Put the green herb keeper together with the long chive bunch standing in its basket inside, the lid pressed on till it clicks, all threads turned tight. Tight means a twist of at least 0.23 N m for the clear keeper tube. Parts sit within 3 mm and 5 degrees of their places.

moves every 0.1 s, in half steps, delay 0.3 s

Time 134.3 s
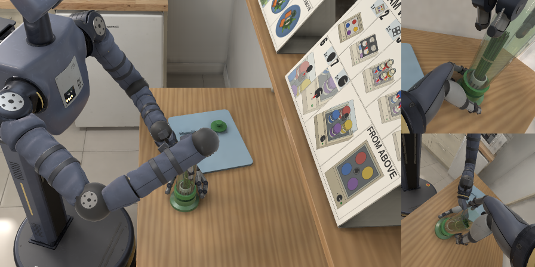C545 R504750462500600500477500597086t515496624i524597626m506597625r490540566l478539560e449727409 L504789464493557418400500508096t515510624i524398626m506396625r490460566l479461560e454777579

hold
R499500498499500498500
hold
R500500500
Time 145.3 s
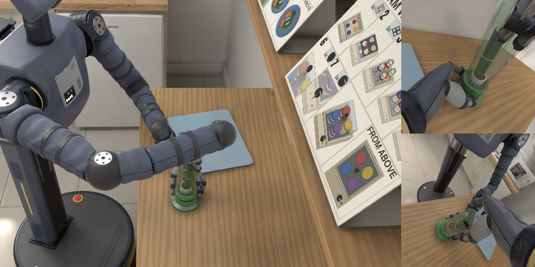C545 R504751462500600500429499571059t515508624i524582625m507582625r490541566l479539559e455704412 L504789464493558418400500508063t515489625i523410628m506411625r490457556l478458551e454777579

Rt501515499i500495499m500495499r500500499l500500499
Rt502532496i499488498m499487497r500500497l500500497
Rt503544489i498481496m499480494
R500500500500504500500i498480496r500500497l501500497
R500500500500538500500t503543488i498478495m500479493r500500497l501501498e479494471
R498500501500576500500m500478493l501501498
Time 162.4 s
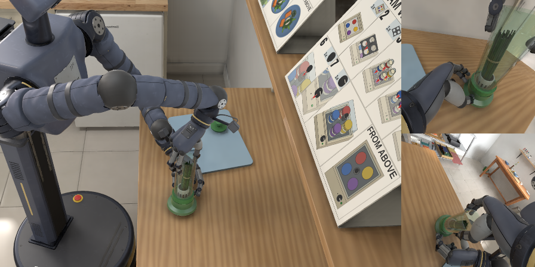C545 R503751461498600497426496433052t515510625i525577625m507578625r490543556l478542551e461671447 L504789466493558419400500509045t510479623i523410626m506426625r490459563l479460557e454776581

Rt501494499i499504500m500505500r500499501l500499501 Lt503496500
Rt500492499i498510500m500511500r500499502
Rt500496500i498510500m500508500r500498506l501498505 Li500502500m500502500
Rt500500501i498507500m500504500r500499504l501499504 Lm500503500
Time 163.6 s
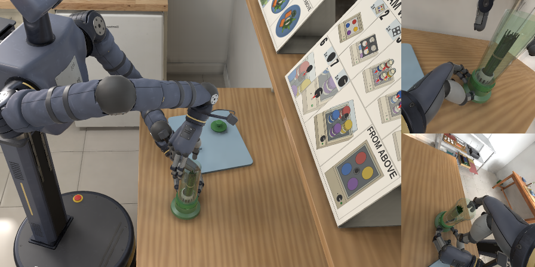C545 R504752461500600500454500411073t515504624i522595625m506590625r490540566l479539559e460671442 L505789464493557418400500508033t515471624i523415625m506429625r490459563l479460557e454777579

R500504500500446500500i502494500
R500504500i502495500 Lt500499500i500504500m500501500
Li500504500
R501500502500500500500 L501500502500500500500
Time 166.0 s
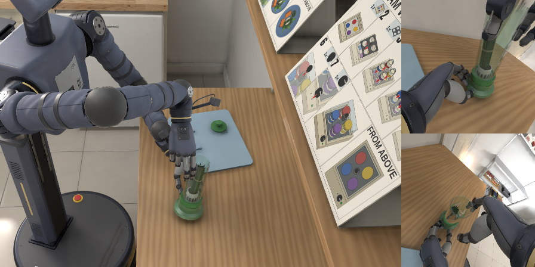C545 R504751461500600499515499401071t515504624i524591626m506589625r490541566l479538559e456670430 L505789464494558418400500507024t516465623i523417626m506436624r490459563l479460557e454777579

Ri501497500
hold
Li500504500
hold
Ri500498500
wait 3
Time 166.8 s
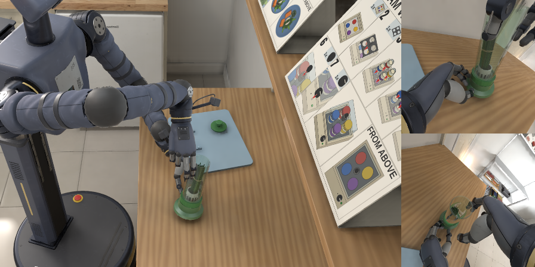C545 R504752461500600499515499401071t515504624i524590625m506589625r490541566l479538559e456670430 L505789464494558418400500507022t516465623i523417626m506437624r490459563l479460557e454777579

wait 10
R502500496t500498500i501500500m500502500
R503500490t500497500i501501501m500503500 Lt499507502i501501500m500494501r500500501
R504502485i501501501 Lt499524504i501491501m501479503r500500502l500500502
R504502485i501501500 Lt499538502i500487500m500472502r500501503
R505500487 Lt500534499i500484499m500472499r500500502
R506500488e498512484 Lm500482498r500500502l500501501
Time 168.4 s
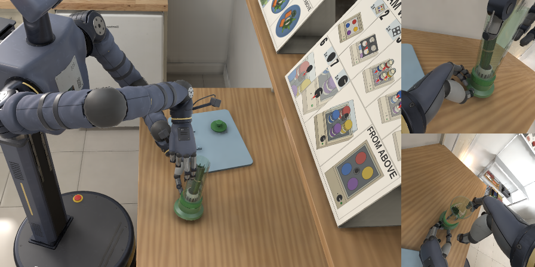C545 R505751460500600499515499401074t515503624i524592625m506591625r490541566l479538559e456670429 L505789464494557418400500508024t516466623i523418626m506435624r490459563l479460557e454777579

R505500487e501518480 Lr500500501
R504500488e499516481
R504500488i500499500
R504500488
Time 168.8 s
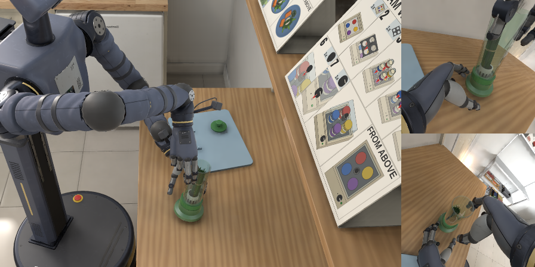C545 R505752458500600499515499401076t515501624i524593625m506592625r490541566l479538559e455671427 L505789464494557418400500508083t515502625i524402626m506405626r490459565l479460559e454777579

R505498487
R505498487
R504498488
R502500489
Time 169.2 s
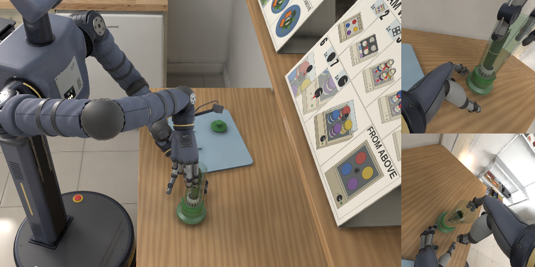C545 R506752454500600499515499401077t515501624i524594625m506592625r490541566l479538559e455673424 L505789464494558418400500508092t515507624i524400625m506400625r490460566l478461559e454777579

R503500493i500498501
hold
hold
hold
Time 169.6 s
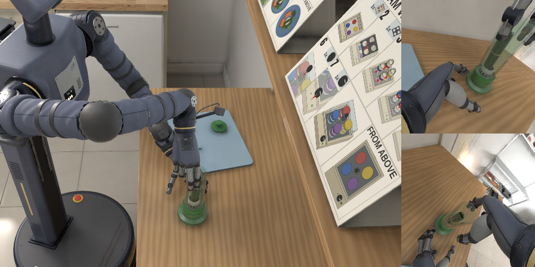C545 R507752451500600499515499401077t515501624i524594625m506592625r490541566l479538559e454673422 L505789464494558418400500508092t515507624i524400625m506400625r490460566l478461559e454777579

R508500497t500504500i499500500m500498500 L517498496t500503500i500497500m500497500
R516500491t500513501i499495501m500494500r500500498l500501499 L534496489
R521500488t501523499i499490500m500489499r500500497l500500498 L536498475
R517500490t501525498i500488500m500488499l501500497 L526500464
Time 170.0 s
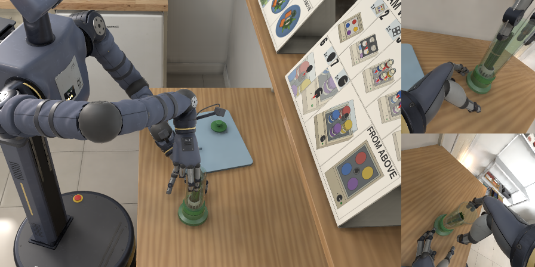C545 R507752451500600499515499401077t515501624i524593626m506592625r490541566l479538559e454673422 L505789464494558418400500508092t515507624i524400625m506400625r490460566l478461559e454777579

R510500493t500490499i501502499m500504500r500500502l500500501 L512500458
Rt500484499i501505499m500507500r500500502 L500502456
Rt500483499i501506499m500508500 L497504461
Rt500493500i500502500m500503500l500500501 L497504468
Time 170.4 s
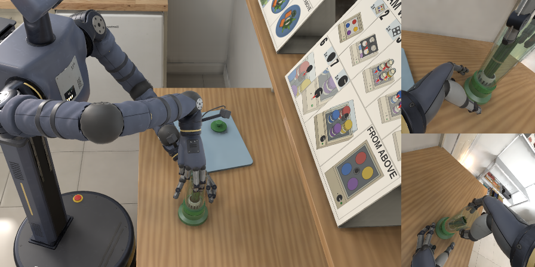C545 R511752449500600499515499401054t515516625i523586626m506584625r490540564l479539557e454674422 L512789458494557418400500508096t515510624i524397625m507397625r490460566l478461559e458775574

Rt500500501 L499502481
Rt500503500m500499500
Rt500503500i500499500
hold
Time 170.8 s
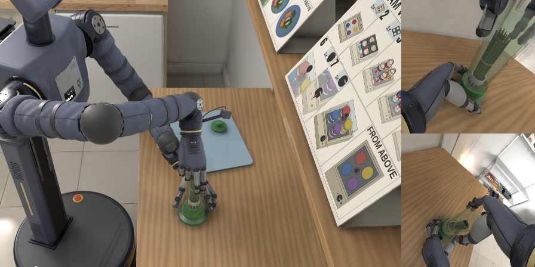C545 R512752449500600499515499401076t515500624i524591625m506592625r490541566l479539559e454675422 L511789450493557418400500508096t515510624i524397625m507397625r490460566l478461559e458776565

Rt500504500i500497500m500496500 Lt500494500i500504500m500505500
Rt500506500i500496500m500495500 Lt500493500
R498500501i500495500m500495500 L502500499t500494500i500505500m500505500
Rt500505500i500496500m500495500 Lt500494500i500505500m500505500
Rt500505500i500495500m500495500 Lt500493500i500505500m500505500
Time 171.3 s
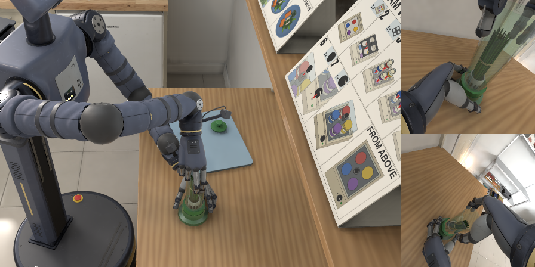C545 R512752449500600499515499401069t515505624i524589626m506589625r490541566l479539559e454675422 L511789450494558418400500508091t515506624i524400626m506400625r490460566l478461559e458776565

Rt500505500i500495500m500495500 Lt500493500i500505500m500505500
Rt500504500i500495500m500495500 Lt500493500i500505500m500505500
Rt500507500i500497500m500497500 Lt500493500i500505500m500505500
Rt502523497i499490499m500490498r500500498l500501498 L500498500t500499500i500505500m500505500
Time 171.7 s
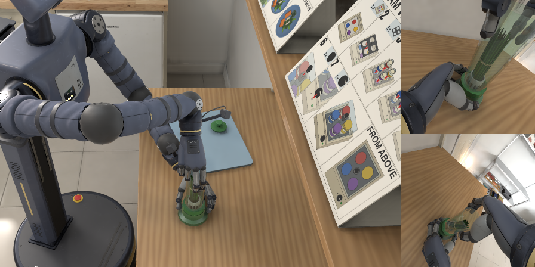C545 R511752449500600499515499401057t515511624i524583626m506583625r490541566l479539559e454675422 L512789450494558418400500508076t515498624i524406625m506406625r490460566l478461559e458776564

Rt503538490i498482497m500483495r500500497l501500497 Li500505500m500505500
Rt503541488i498480496m499481494l501500497 Li500505500m500500501
Rt504541487i498477496m499478494r500500497l501500498 Lt500491501i500502500m500503500
Rr499500497l500500498 Lt501474499i499509500m500510499r500500497l500499498
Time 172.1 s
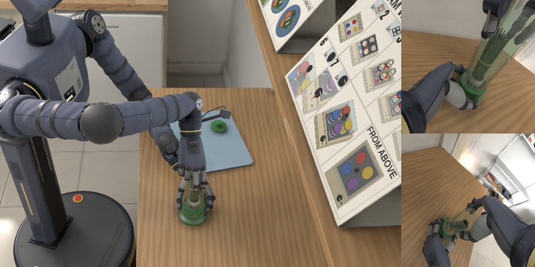C545 R511752449500600499515499401053t515514624i524582626m506581625r490541565l479539558e454675422 L512789450494558418400500508068t515495624i524412625m506411625r490460566l478461559e458776564

Rt504541487l500500498 Lt503459493i499517499m500518496l501500497
Rr500500497l500500498 Lt504456490i499521498m499521496r500500497l501499497
Lt504456490i499522498r500500497l501499498
Rr500501497l500501498 Lm500521496r500500497l501499498
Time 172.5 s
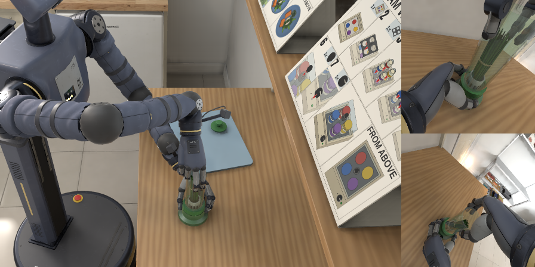C545 R511752449500600499515499401051t515515624i524581625m505581625r490540561l479539555e454675422 L512789450494558418400500508065t514493625i523414625m506412625r490460565l478461558e458776564

R500500500500504500500 Lr500500497l500500498
R500500500500518500500 Lr500500497l500500498
R500500500500530500500r500501499l500501499
R498500501500524500500 Lr500499497l500499498
R498500501t509541487r500501499l500501499
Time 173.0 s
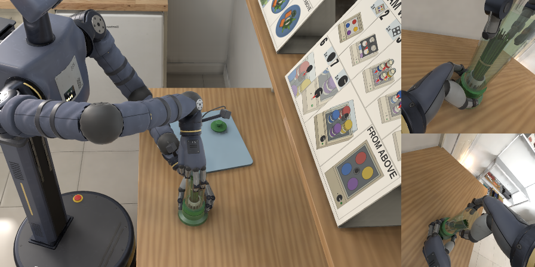C545 R511752449500600499514499401051t514515624i524581625m505581625r490541558l479540552e454675422 L511789450493558418400500508063t515492625i524414626m507413625r490460561l479460555e458776564

hold
Rt512541487r499501499 Lt505457489i497521497r500499499l500499499
R500500500500504500500
R500500500500514500500t513541487
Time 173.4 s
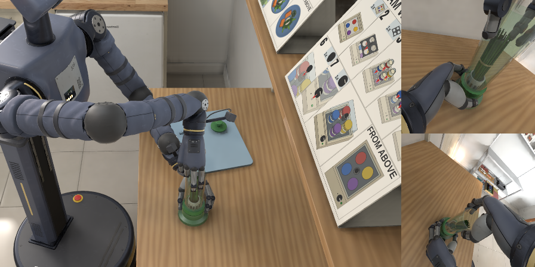C545 R511752449500600499500499400051t509515624i525580625m506581625r490542557l478541551e456676424 L511789450493557418400500509063t514492625i525414626m507413625r490459557l478459552e459775564

R500500500500522500500 Lt506457490r499499499
R498500501501518502500t514542487
Rt516542487
Rt518542487i496479496
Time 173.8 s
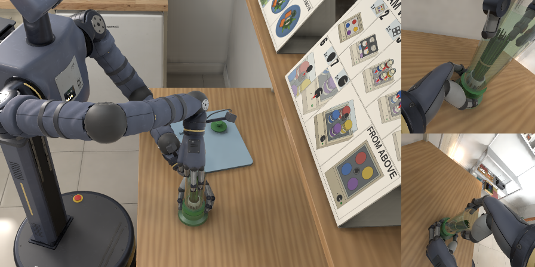C545 R511752449501600499499499400051t509515624i525580625m506581625r490543556l478542551e456676425 L511789450493557419400500509063t514492624i524414626m507413625r490458557l478458551e459775564

hold
Rt515532493i497484498m498482496 Lt506466494i498516498m499516497
Rt505511499i499495499m499494499 Lt502488500i499505500m499506500
R501500502500506500500t500499500i500501500m500501500 Lt500501500i500499500m500499500
Rt500498500i500502500m500502500 Lt500502500i500498500m500498500
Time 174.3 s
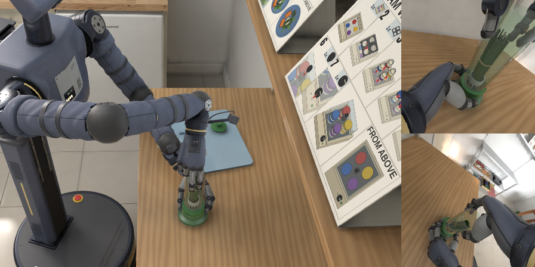C545 R511752449500600499491499400051t508514624i525580625m507581625r489543556l478542551e457677425 L511789450492557419400500510064t513493624i524414626m507413625r490458556l478458551e459775565

Rt501497500i500503500m500503500 Lt500502500i500496500m500496500
Rt500496500i500504500m500504500 Lt500503500i500496500m500495500
Rt503488500i499511500m500512500r500500503l501498502 Lt501512499i500489500m500489500r500500503l501502503
Rt505483500i498519500m499518500r500499504l501497503 Lt501514499i499488500m500485500r500501504l500501503
Rt506483500i498517499m499517500r500498507l501498505 Lt501510500i499493500m499491500r500502507l500502505
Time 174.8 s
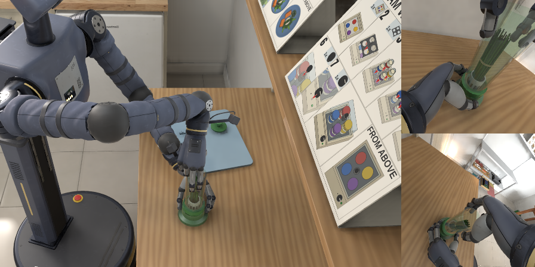C545 R511752449500600499489499401057t508512624i526583625m507585625r489543556l478542551e457677426 L512789450493558419400500508070t514496624i524412626m507411626r490457556l478458551e459775565

Ri499507499m499508499r500499504 Lt501503500i499497499m499498499r500500504
Rt503497500m500500499r500501503l500500503 Lt501499501i500499500r500499503l500500503
Rm500498500r500500502 Lr500500502l501500502
Rr500500502l500500502 Lr500500502
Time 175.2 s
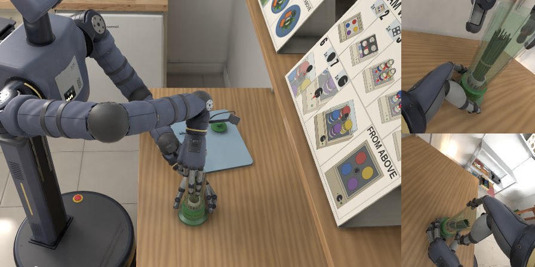C545 R511752449500600499489499401093t512494624i524603625m507602626r490541560l479539554e457677426 L512789450494558418400500508096t514510623i524399626m507396626r490459561l478460555e458776564

Ri500504499 Ll501500501
R499498498r500500501l501500502 L500498500r500501501l500500501
Rr500499501 Le507496503
R500498500 Lr500501501l500501501
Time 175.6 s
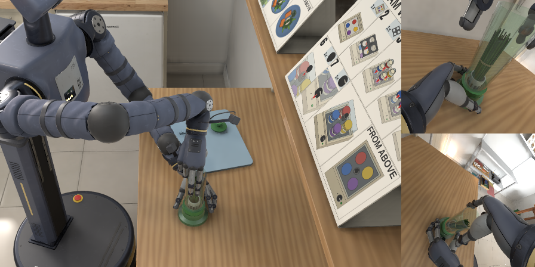C545 R511752449500600499489499401094t515491624i524598627m506603625r490541564l478539558e457677426 L512789450494558418400500508096t515509624i524398625m506398625r490459564l478460558e458776564

Rr500499501 L500498500
R498494501 L500498503
R498478501e494482502 L500492517
R499460498e488472501 L501486536
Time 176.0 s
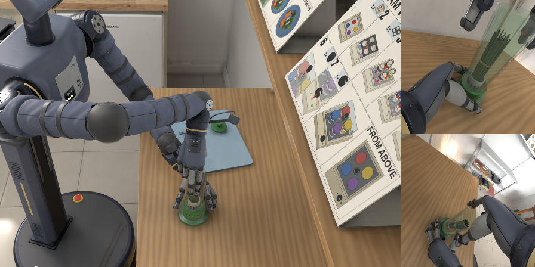C545 R511751449500600499489499401096t515492624i524602626m506603625r490541565l479539559e457677426 L512789450494557418400500508096t515509624i524398626m506398625r490460565l478461559e459775565

R495450496502496496500 L505478555
R491452491503490490500 L507474569500498500500
R486472483506484484500 L506474574500494500500
R481496477508480480500 L505476577500492500500e491492567
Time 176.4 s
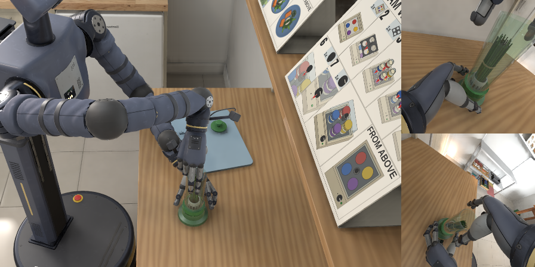C545 R511747449500600499489499401096t515492624i524602626m506603625r490540566l479539560e456674426 L512787454494558418400500508096t515509624i524398626m506398625r490460566l478461560e459775568

R477510475509478479500 L506476581500488500500e487492568
R477512475509478479500 L507478586500484500500e480494565
R478512476511478478500 L509478589500482500500e475494562
R477512475511476478500 L509478589500482500500e474492560
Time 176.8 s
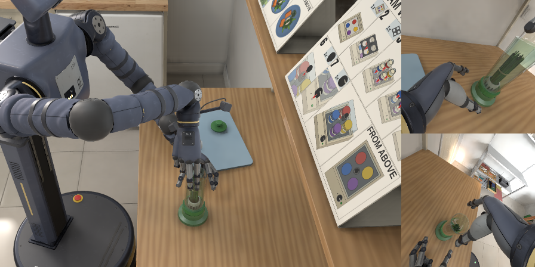C545 R509741447509600502497503400096t515492624i524602626m506603625r490540566l479539560e449669417 L513783467496558418400500505096t515509624i524398626m506398625r490460566l478461560e458774582

R479512473510476476500 L508480587500482500500e472488561
R479512473510478476500 L508482587500480500500e471486560
R477514475509478479500e435538436 L509484589500480500500e470482558
R477514475509476479500e428556433 L509488589500482500500e468480559
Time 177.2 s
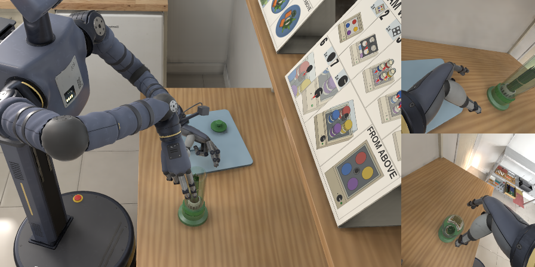C545 R505744441525596514518510402096t515492624i524602626m506603625r490540566l479539560e437670402 L515777489508558419400500491096t515509624i524398626m506398625r490460566l478461560e453772596

R479512473510476476500 L509490589500482500500e466476559
R479514473510478476500 L506494589500480500500e464474557
R480514475511478478500e416560454 L507498590500480500500
R480514475511476478500e407570458 L509502592500480500500
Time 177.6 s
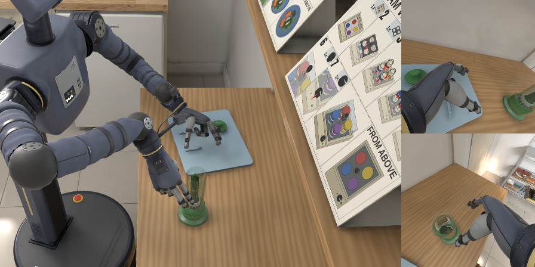C545 R501746436537589526537512408096t515492624i524602626m506603625r490540566l479539560e423678388 L518773508519558421403500477096t515509624i524398626m506398625r490460566l478461560e447768609

R480512472510476476500 L509504589500480500500
R479514473510478476500 L508508587501482502500
R479514473510478476500 L509510589500482500500
R480514475508478477500 L509510589500480500500
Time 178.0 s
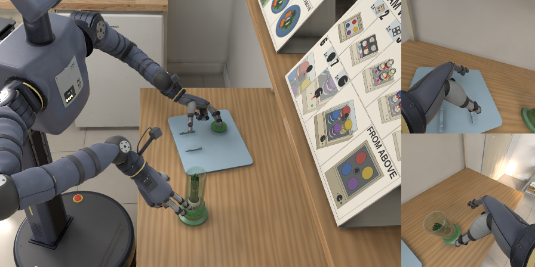C545 R497749431546579540554511417096t515492624i524602626m506603625r490540566l479539560e405691378 L520773528531558424407500463096t515509624i524398626m506398625r490460566l478461560e438762621

R482512474509478479500 L507510583500482500500e460470531
R484512477509480481500 L508508573500484500500e468472525
R487510482507486485500 L508508556500486500500e477482516
R492506489505490489500 L505506538502490499500e484490509
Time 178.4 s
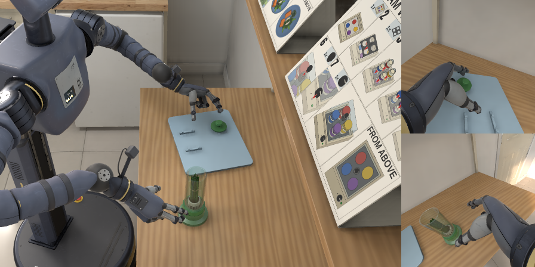C545 R493751426551567554569505428096t515492624i524602626m506603625r490540566l479539560e386701375 L522774547541558429413500450096t515509624i524398626m506398625r490460566l478461560e429755630

R497502492503494493500 L502504520e491496504
Le497500500
hold
R500500500
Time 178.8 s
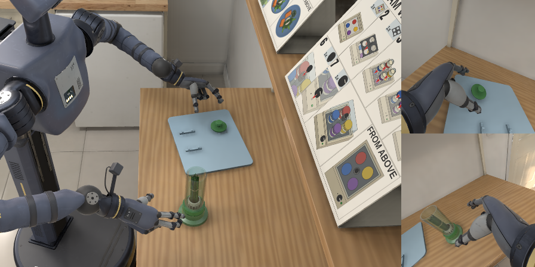C545 R490753422551558563577501437096t515492624i524602626m506603625r490540566l479539560e376704375 L523776560547558433418500442096t515509624i524398626m506398625r490460566l478461560e423750634

hold
Li499499500m500506500
Lt500501500i496498499m499531493
Lt500503499i493497498m499552472
Lt500503499i493496498m500547455
hold
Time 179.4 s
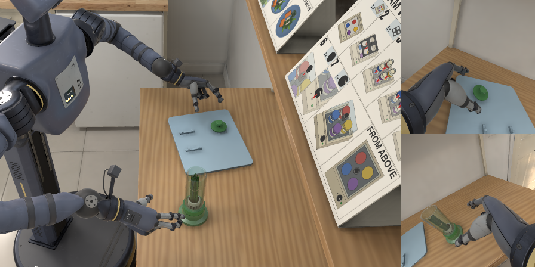C545 R490753422551558564578500437096t515492624i524602626m506603625r490540566l479539560e375705375 L523776561548558434419500442095t515509624i524398626m506399625r490460566l478461560e423750635

Lm501507481
Lm500502493
Lm500500495
hold
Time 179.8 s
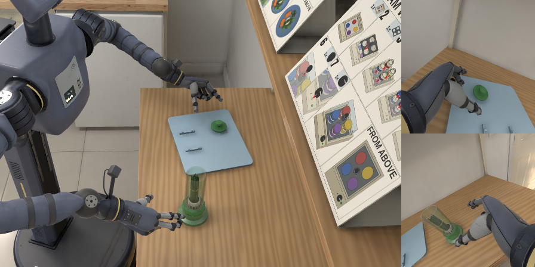C545 R490753422551558564578500437096t515492624i524602626m506603625r490540566l479539560e375705375 L523776561548558434419500442070t515512623i516397625m506455583r490460566l478461560e423750635

hold
hold
hold
hold
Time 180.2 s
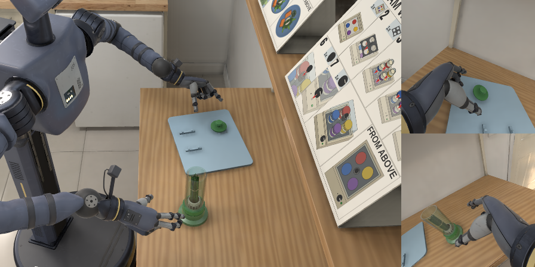C545 R490753422551558564578500437096t515492624i524602626m506603625r490540566l479539560e375705375 L523776561548558434419500442071t515512623i515396624m506456575r490460566l478461560e423750635

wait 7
L509508489t500488501i500507501
L518518477500500503500t500484501i500512501
L526526467t500485501i500511501
L531532461t500488500i500507499
L528530460t500487500i500508499
L525526465t500494500i500509499
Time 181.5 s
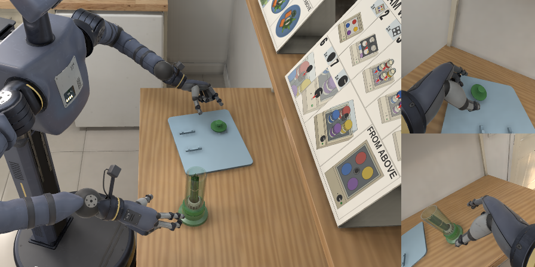C545 R490753422551558564578500437096t515492624i524602626m506603625r490540566l479539560e375705375 L526779558547558434419499442052t515499624i515407627m506456575r490460566l478461560e425753632

L519522472t500496500i500510500
L514516478t500497500i500505500
L507508490i500504500
Lt500499500i500503500
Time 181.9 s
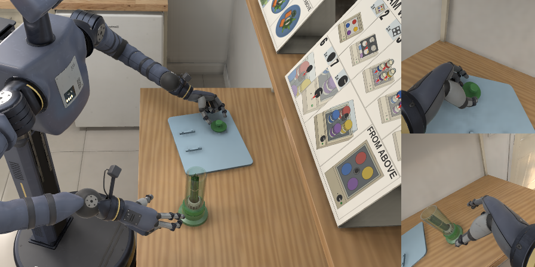C545 R490753422551558564578500437096t515492624i524602626m506603625r490540566l479539560e375705375 L532785549547558434419499442035t515487624i515417625m506456575r490460566l478461560e430762623

L498500501t501490499i501513499m500500497r500500498l501499498
Lt500497500i500504500m500500499r501500500l501500500
Lt499501500i499497500r500500501
Lt499505500l500500501
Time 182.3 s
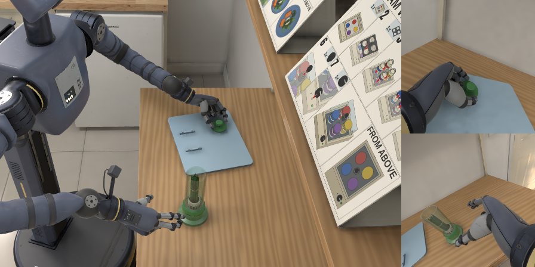C545 R490753422551558564578500437096t515492624i524602626m506603625r490540566l479539560e375705375 L533786547547558434419499442030t515485624i516423625m506456575r490460566l478461560e432765620

Lm500500501
Lt500495500i500505500
Li500505500
Li500505500
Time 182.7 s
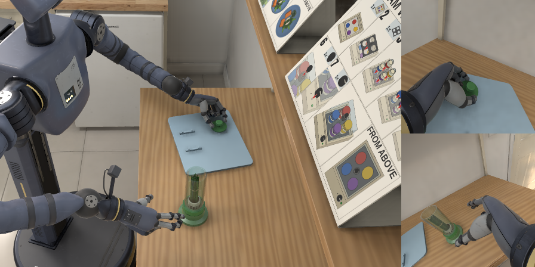C545 R490753422551558564578500437096t515492624i524602626m506603625r490540566l479539560e375705375 L533787547547558434419499442029t515484624i515423625m506456574r490460566l479461560e432765620

Lt500496500i500505500
Lt500496500i500505500
Li500505500
Lt500496500i500505500
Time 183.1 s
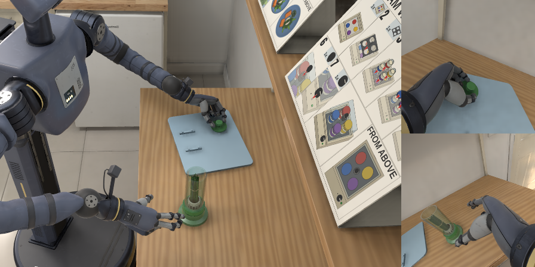C545 R490753422551558564578500437096t515492624i524602626m506603625r490540566l479539560e375705375 L533787547547558434419499442021t515478624i515428625m506456574r490460566l479461560e432765620

Lt500496500i500505500
Lt500496500i500505500
Lt500496500
Lt501487496i502514495m500500499r500500499l500500499
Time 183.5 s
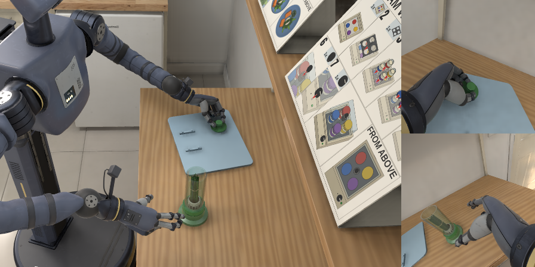C545 R490753422551558564578500437096t515492624i524602626m506603625r490540566l479539560e375705375 L533787547547558434419499442014t515474624i515434626m506456574r490460566l479461560e432765620

Lt503472490i505528488m500500497r500500497l500500497
Lt504462482i507537480l501500497
Lt504462482m500500497r500500497
Lt504461482i507536481m500500497r500500497l501499498
Li507537480m500500497l501500498
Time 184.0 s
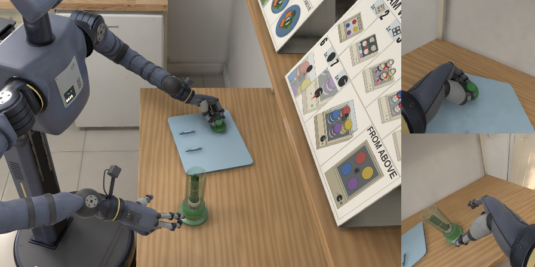C545 R490753422551558564578500437096t515492624i524602626m506603625r490540566l479539560e375705375 L533787547547558434419499442010t515472624i515437625m506456573r490460565l478461559e432765620

Lm500500497r500500497l500500498
Lm500500497l500500498
Lt505462482m500500497r500499497l500500498
L500488500
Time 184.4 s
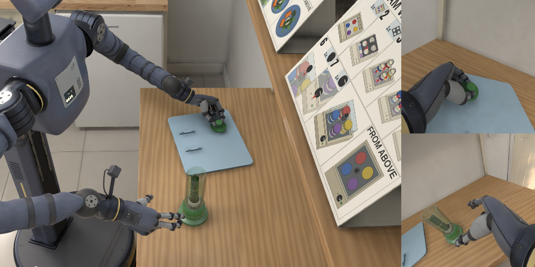C545 R490753422551558564578500437096t515492624i524602626m506603625r490540566l479539560e375705375 L533786547547558434419499442008t515471624i516437625m506456569r490460561l479460555e432765620

L500468500m500500497r500499498l500499498e514486510
L497452485500502500500e523484508
L492448461500508500500
L488448438500514500500m500499499r500499499l500499499
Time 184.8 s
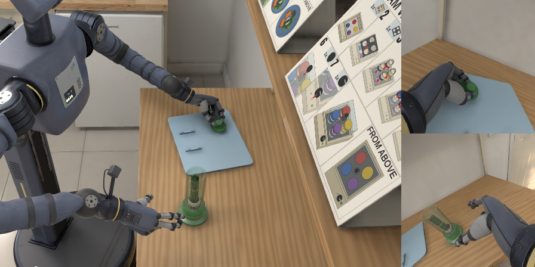C545 R490753422551558564578500437096t515492624i524602626m506603625r490540566l479539560e375705375 L533786547547558434419499442008t515471624i516437625m506456566r490459558l479460553e432765620

L484452418500518500500
L481452408500520500500e551510461
L480452406500522500500r499499499e555510456
L480454406500522500500e556510451
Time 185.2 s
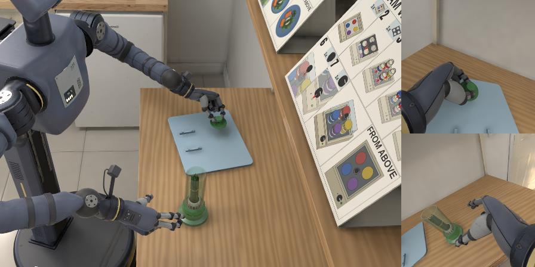C545 R490753422551558564578500437096t515492624i524602626m506603625r490540566l479539560e376705375 L532775540543558431416499446009t515470624i516437625m506456563r490459557l478459552e438763620

L480454406500520500500e557510442
L480452406500520500500e555506436
L480452406500522500500e555502432
L480454406500522500500e555498429
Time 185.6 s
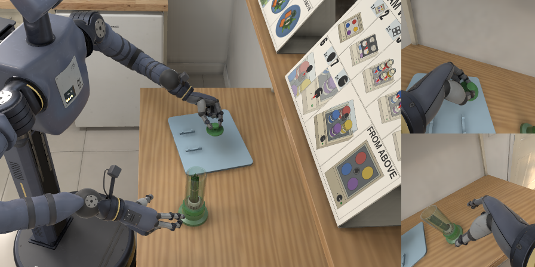C545 R490753422551558564578500437096t515492624i524602626m506603625r490540566l479539560e375705375 L527765520533558426409499459009t515470624i516437625m506455563r490458556l478458551e449766610

L480454406500520500500e555494425
L482452405498520501500e552488421
L482452405498522501500
L481454408500522500500
